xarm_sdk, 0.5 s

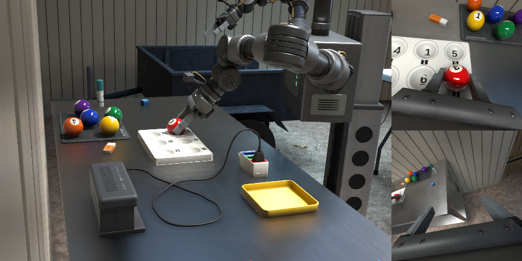R 413 -352 232, 71 34 -61, 30 -94 -17, 110. L 543 353 37, 67 6 -74, 9 -100 0, 56. Base. Camera 531 1714 470, -3 -95 -31, -100 2 3
right.set_servo_cartesian([413.4, -352.1, 231.8, -164.4, -50.6, 5.8])
right.set_gripper_position(850)
left.set_servo_cartesian([543.0, 352.8, 37.3, -179.9, -41.9, 5.2])
left.set_gripper_position(430)
base.move(0.0, 0.0, 0.0)

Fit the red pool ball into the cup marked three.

right.set_servo_cartesian([413.4, -352.2, 231.7, -164.4, -50.6, 5.8])
left.set_servo_cartesian([542.8, 352.4, 38.2, -179.9, -42.0, 5.2])
left.set_gripper_position(607)
base.move(0.2, 0.0, 0.0)
